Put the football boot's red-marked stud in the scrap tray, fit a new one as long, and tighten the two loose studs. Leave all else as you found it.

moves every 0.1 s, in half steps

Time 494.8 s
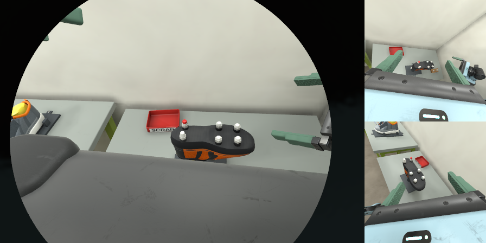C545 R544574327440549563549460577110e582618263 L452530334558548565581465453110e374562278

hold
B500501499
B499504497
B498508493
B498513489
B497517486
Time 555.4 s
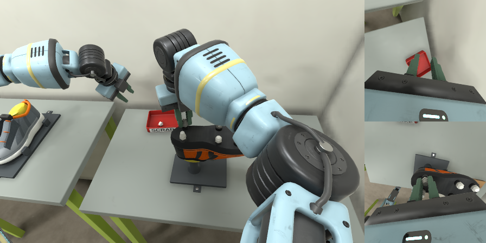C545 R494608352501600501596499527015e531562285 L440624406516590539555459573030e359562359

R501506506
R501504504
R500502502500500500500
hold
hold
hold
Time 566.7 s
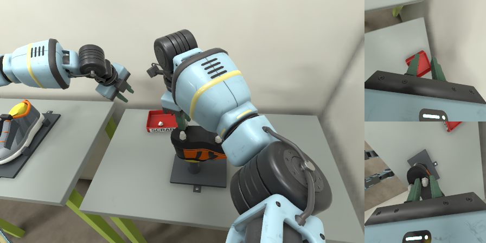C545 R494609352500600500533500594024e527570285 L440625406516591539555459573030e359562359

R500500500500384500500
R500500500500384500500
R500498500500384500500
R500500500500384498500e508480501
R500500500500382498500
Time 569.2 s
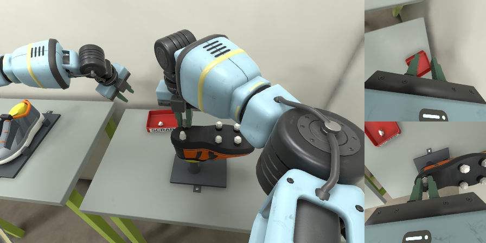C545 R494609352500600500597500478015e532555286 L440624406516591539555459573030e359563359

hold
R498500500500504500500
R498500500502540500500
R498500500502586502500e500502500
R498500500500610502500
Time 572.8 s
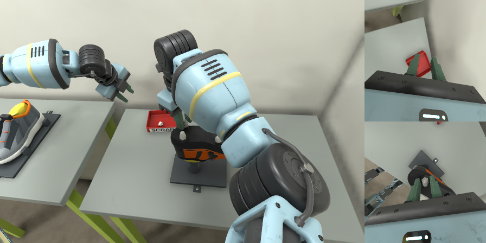C545 R494609352500600500567500574024e526570285 L440625406516591539555459573030e359562359

R500500500500416500500
R500500500500390500500e513478502
R500500500500384498500
R500500500500384498500
R500500500500382500500
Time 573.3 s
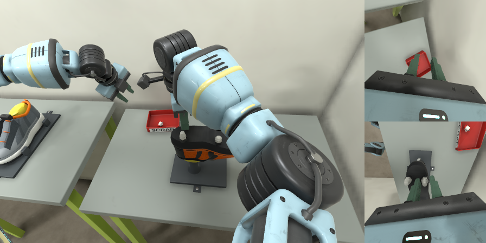C545 R493609352500600500479500598024e529566285 L440624406516591539555459573030e359562359

R500500500500382500500
R500500500500384500500e506480501
R500500500498384498500
R500498500500384498500
R498502500500382500500
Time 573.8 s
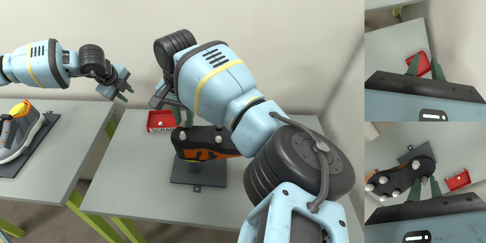C545 R494609352500600500404500527024e530562285 L440624406516591539555459573030e359562359

R500502500500382500500
R500500500500384500500e506484501
R500498500500384498500
R500498500500382498500
R500500500500382500500
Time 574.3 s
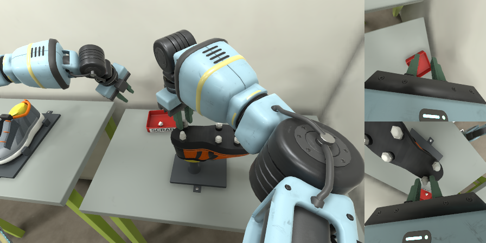C545 R493609352500600500432500426024e531559285 L440625406516591539555459573030e359562359

R500500500500384500500
R500500500500384498500
R500500500500384498500e502486502
R500500500500384500500
R502500500500384500500
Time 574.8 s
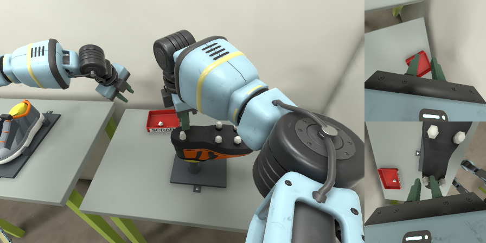C545 R493609352500600500533500406024e532557286 L440625406516591539555459573030e359562359

R500500500500384500500
R500500500500388500500e502490500
R500500500500396498500
R500500500500426500500
R500500500500462500484
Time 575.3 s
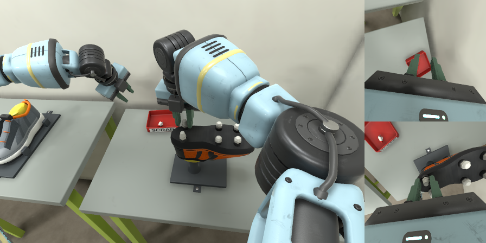C545 R493609352500600500596500472024e532555286 L440624406516591539555459573030e359562359

R500500500500486500500
hold
hold
R498500500500504500500
R498500500500540502500
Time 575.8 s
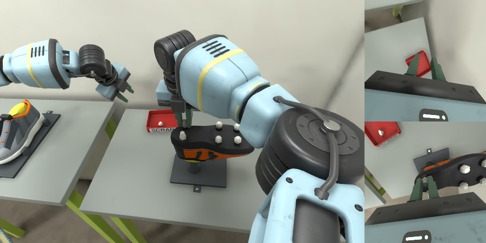C545 R494609352500600500597500477015e532555286 L440624406516591539555459573030e359562359

R498500500502586502500
R496500501502612500500e500502500
R496500501500618502500
R496500501500618502500
R496500503500618502500
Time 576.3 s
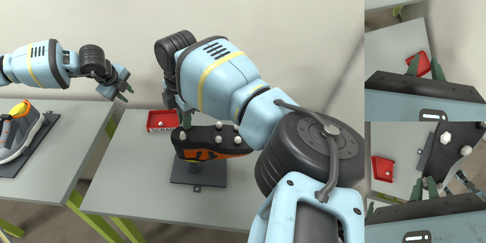C545 R494609352500600500538499407015e532557285 L440624406516591539555459573030e359562359

R496500503502618502500e498506500
R496500503502618502500
R496500503502616502500
R496500503502618502500
R496500503502618502500e498506500
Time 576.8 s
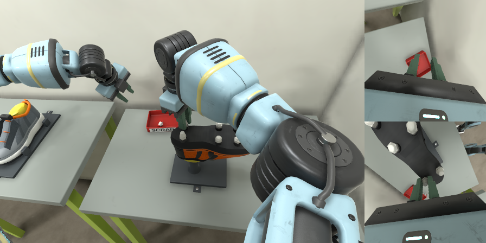C545 R494609352500600500436500424015e531559285 L440624406516591539555459573030e359562359

R496500503502618502500
R497500505502618502500
R497500505502618502500
R497498505502618502500e498512500
R499498504502618502500
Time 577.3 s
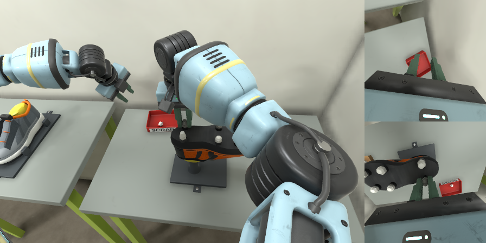C545 R494609352500600499402501522015e530562285 L440624406516591539555459573030e359562359

R499498504502618502500
R499498504502618500500e494512499
R499498504502618500500
R499498504502618500500
R499498504502618500500e494512499
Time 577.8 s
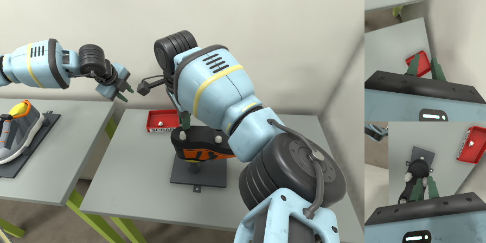C545 R494609352500600499474501597015e529566285 L440624406516590539555459573030e359562359

R501498504502618500500
R500498502502618500500
R500498502502616500500
R500498502502580500500
R500498502502532500500e500498500
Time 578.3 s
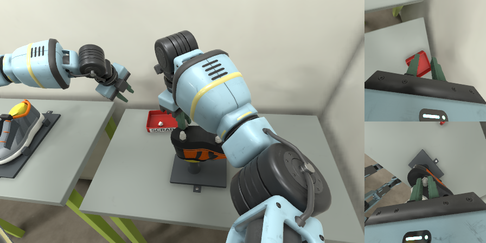C545 R494609352500600499566500575015e526571285 L440624406516591539555459573030e359562359

hold
hold
R500498502500500500510
R500498502500500500509
R498500500500496500500
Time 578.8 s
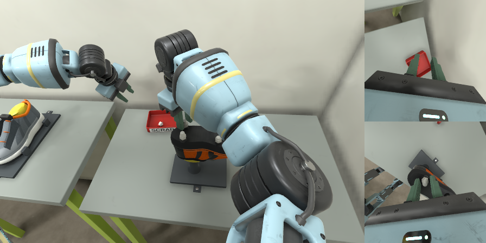C545 R494609352500600500568500573024e527570285 L440624406516591539555459573030e359562359

R500502500500460500500
R500502500500414500500
R500500500500390500500
R500500500500386500500
R500500500500382500500e512480500
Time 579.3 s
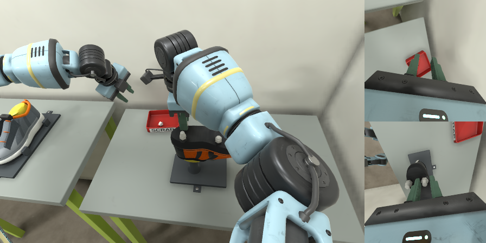C545 R494609352500600500501500600024e528567285 L440625406516591539555459573030e359562359

R500500500500384500500
R500500500500384498500
R500500500500384500500
R500500500500384500500e508482499
R500500500500384500500
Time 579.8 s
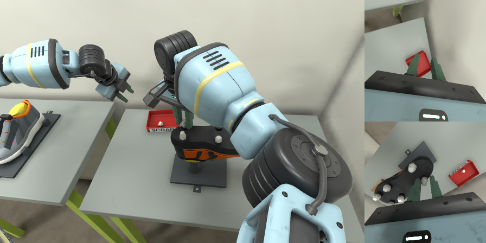C545 R494609352500600500412500547024e530563285 L440624406516591539555459573030e359562359

R500498500500382500500
R500500500500382500500
R500500500500384498500
R500500498500382498500e504484501
R500500500500382500500
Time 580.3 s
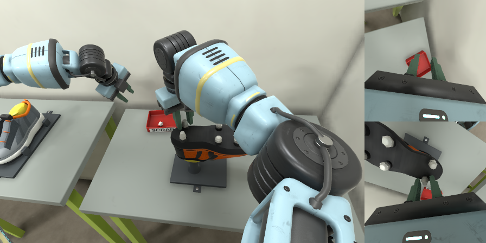C545 R494609352500600500418500443024e531559285 L440625406516591539555459573030e359562359

R500500500500384500500
R500500500500384500500
R500500500500384500500
R500500500500384498500e502486502
R500500500500384498500
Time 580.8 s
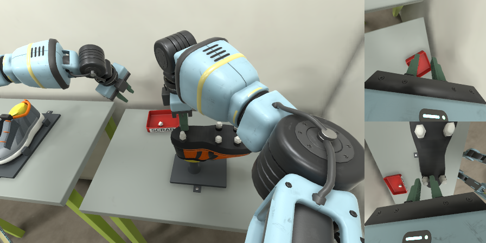C545 R494609352500600500512500401024e532557286 L440625406516591539555459573030e359562359

R500498500500382500500
R500500500500384500500
R500500500500388500500
R500500500500396500500e502490500
R500500500500426500500
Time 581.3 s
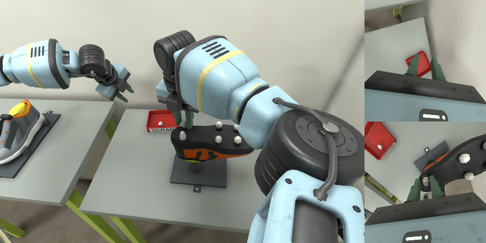C545 R494609352500600500592500461024e532555286 L440624406516591539555459573030e359562359

R500500500500462500484
hold
hold
R498500500500500500500
R498500500500502500500
R498500500500540502500
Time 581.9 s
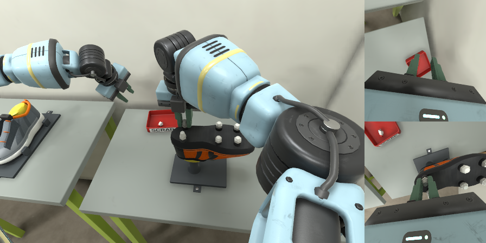C545 R494609352500600499597499478015e532555286 L440625406516591539555459573030e359562359

R498500500502586502500
R496500501502610500500e500504500
R496500501500616502500
R496500501500618502500
R496500503500618502500
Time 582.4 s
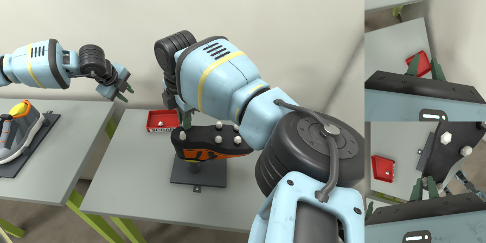C545 R494609352500600500539499408015e532557286 L440624406516591539555459573030e359563359

R496500503502618502500e498504498
R496500503502618502500
R496500503500618502500
R496500503502620502500
R496500503502618502500e500508500
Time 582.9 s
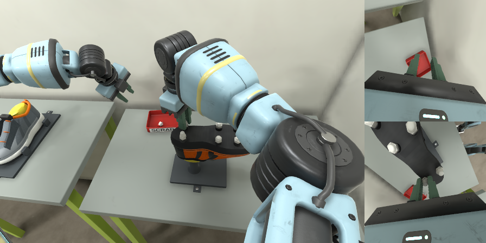C545 R494609352501600500435500424015e531559285 L440624406516591539555459573030e359562359

R496500503500618502500
R496500503502618502500
R497500505502618502500
R497500505502618502500e496510501
R499500504502616502500
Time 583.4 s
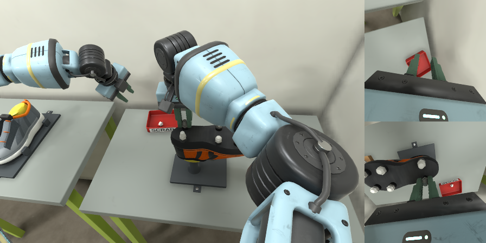C545 R494609352500600499402501522015e530562285 L440624406516590539555459573030e359562359

R499500504502618502500
R499500504502618502500
R499500504502618500500e496512499
R499500504502618500500
R499500504502618502500
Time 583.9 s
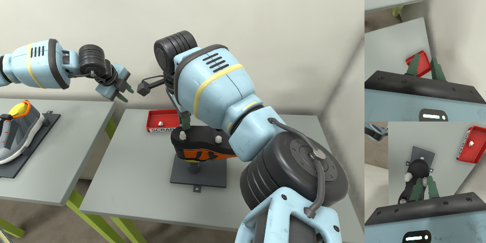C545 R494609352500600499474501597015e529566285 L440624406516591539555459573030e359563359

R499498504502618502500
R500498502502618500500e494512499
R500498502502614500500
R500498502502578500500
R498498502502532500500
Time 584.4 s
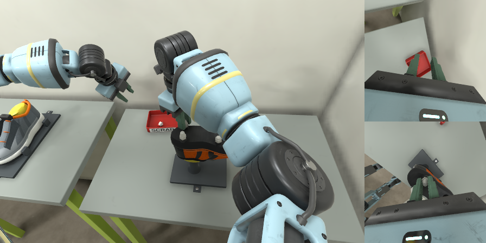C545 R494609352500600500566500575015e527570285 L440624406516590539555459573030e359562359

hold
hold
R500498502500500500510
R500498502500500500509
hold
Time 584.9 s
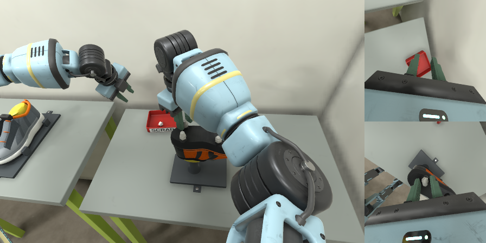C545 R494609352500600500568500573024e527570285 L440624406516591539555459573030e359562359

R500502500
R500502500500496500500
R500500500500460500500
R500500500500414500500
R500500500500390500500e512480500
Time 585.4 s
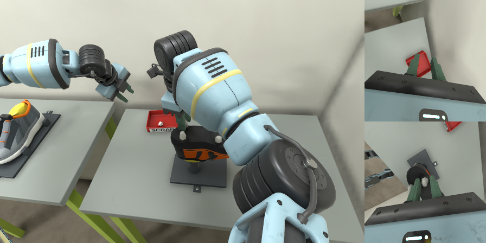C545 R494609352500600500532500595024e527569285 L440625406516591539555459573030e359562359

R500500500500384500500
R500500500500384500500
R500502498500384500500
R500498500500384500500
R500498500500384498500e507480503
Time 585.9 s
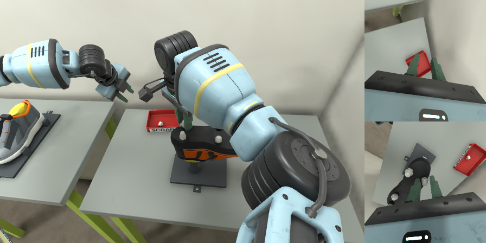C545 R494609352500600500431500573024e530565285 L440625406516591539555459573030e359562359

R500500500500382498500
R500500500500384500500
R500500500500384500500
R500500500500382498500e502484502
R500500500500382498500
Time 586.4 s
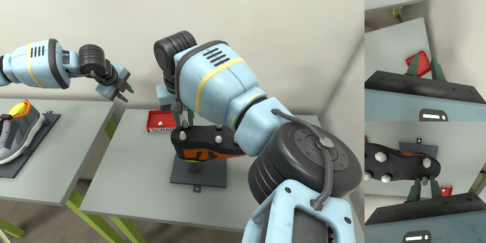C545 R494609352500600500404500472024e531561285 L440624406516590539555459573030e359562359

R500500500500384500500
R500502500500384500500
R500500500500384498500e502486502
R500498500500382498500
R500498500500384500500
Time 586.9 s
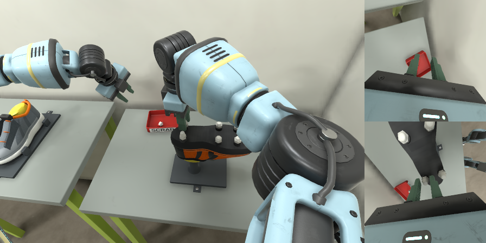C545 R494609352500600500480500402024e532558285 L440624406516591539555459573030e359562359

R500500500500384500500
R500500500500384498500e500488502
R500500500500382498500
R500500500500384500500
R500502500500388500500
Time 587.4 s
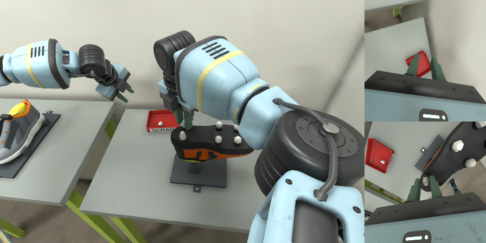C545 R494609352500600500577500436024e532556286 L440624406516591539555459573030e359562359

R500500500500396500500
R500500500500426500500e500490500
R500500500500462500484
R500500500500486500500
hold
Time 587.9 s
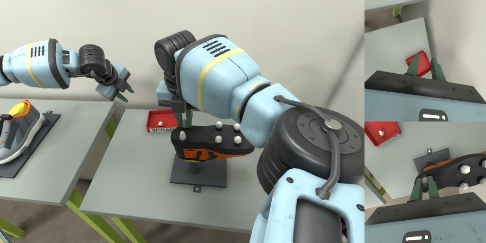C545 R494609352500600500598500478015e532554285 L440624406516591539555459573030e359562359

hold
R498502500500504500500
R498502500500540500500
R498502500500584500500
R496502501500608502500
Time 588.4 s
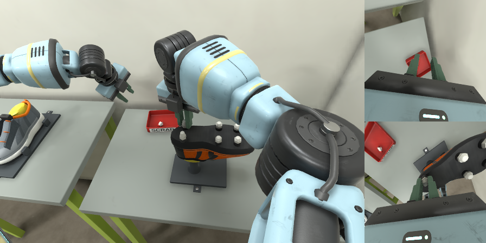C545 R494609352500600500581500442015e532555285 L440625406516591539555459573030e359562359

R496502501500616502500e500504500
R496502501500616502500
R496502501500616502500
R496502501500616502500
R496500503502616502500
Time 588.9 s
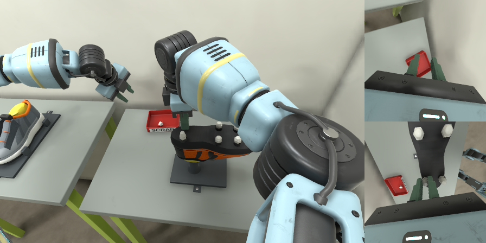C545 R494609352500600500488500401015e532557285 L440624406516591539555459573030e359562359

R496500503502616502500e498506500
R496500503502616502500
R496500503502616502500
R496500503502616502500
R497500505502616502500e498508500
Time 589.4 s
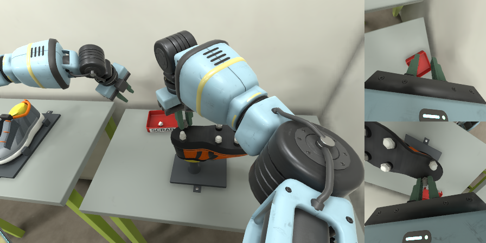C545 R494609351500600499407500462015e531560285 L440624406516591539555459573030e359562359

R497500505502616502500
R497500505502616502500
R497500505502616502500
R499500504502616502500e498510498
R499500504502618500500
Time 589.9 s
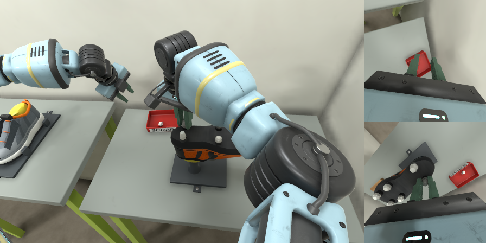C545 R494609351500600499422501563015e530563285 L440624406516590539555458573030e359562359

R499500504502618500500
R499500504502614500500
R501500504502598500500e498510500
R501500504502578500500
R501500504502558500500
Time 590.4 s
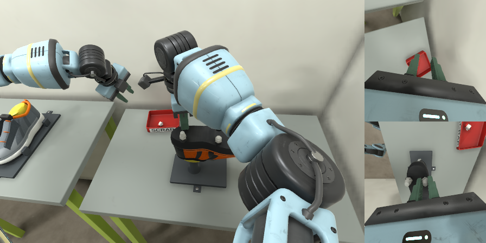C545 R494609352500600499498501600015e529566285 L439625406516591539555459573030e359563359

R501500504502546500500
R500500502502536500500
R500500502502528500500
R500500502502522500500
R500500502502518500500
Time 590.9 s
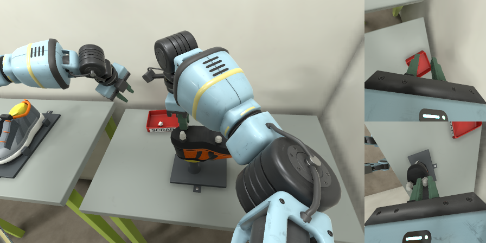C545 R494609352500600500524501597015e528568285 L440624406516591539555459573030e359562359

R500500502502512500500
R500500502500508500500
R500500500500500500500
hold
hold
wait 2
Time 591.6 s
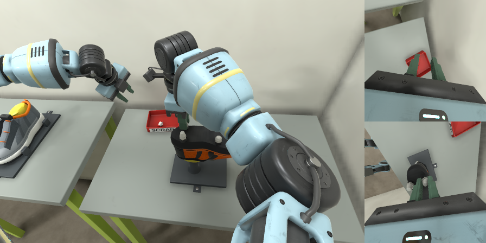C545 R494609352500600500526500597015e528568285 L440624406516591539555459573030e359563359

R500500500500500500515
hold
hold
hold
R500498500500492500500
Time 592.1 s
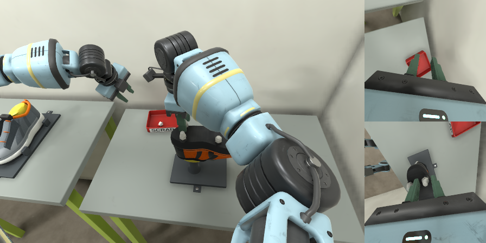C545 R494609352500600500526500597030e528568285 L440624406516591539555459573030e359563359

R500490500500470500500
R500482500500444500500
R500474500500420500500
R504472499500406500500
R510476498500398498500
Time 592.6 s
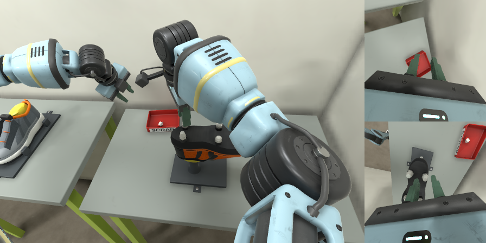C545 R494604352500600500461500592030e529564285 L440624406516591539555459573030e359562359

R516486497500396498500e516474497
R520494499500396500500e519478495
R524496498500396500500e519484493
R526500498498396500500e519490493
R526500498500396500500e519488493
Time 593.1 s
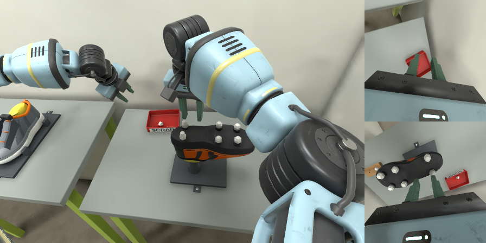C545 R500602351500600500402500519030e534559284 L440625406516591539555459573030e359562359

R528502497500396500500
R528498497500396500500
R526502498500396498500
R526500498500396498500
R526498498500396500500
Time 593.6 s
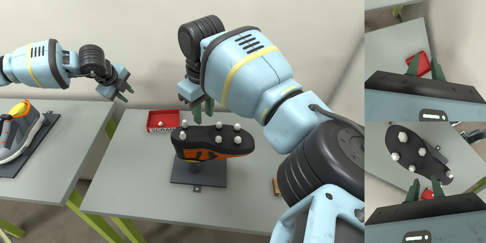C545 R507602350500600500429500429030e539557281 L440625406516591539555459573030e359563359

R528500497500396500500e518486489
R528500495500396500500
R526500498500400500500
R524502498500410498500
R522500498500424498500
